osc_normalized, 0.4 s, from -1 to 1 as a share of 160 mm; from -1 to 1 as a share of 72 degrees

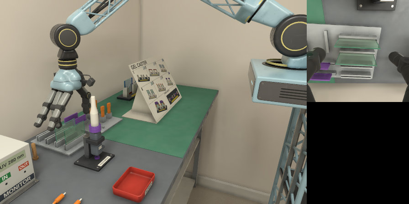R 768 304 128, 0 0 -100, 10 100 0, 115, tips 0 -71 176, 30 124 157, 0 68 178, -30 123 159. Base. Camera 245 932 468, 30 -89 -34, -94 -33 3

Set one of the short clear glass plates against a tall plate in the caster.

[0.000, 0.001, -0.156, -0.007, -0.001, 0.007, -0.36, 0.000, 0.021, 0.003, 0.000, -0.012, 0.009, 0.000, -0.043, 0.003, 0.000, -0.012, 0.008, 0.000, 0.000, 0.000]
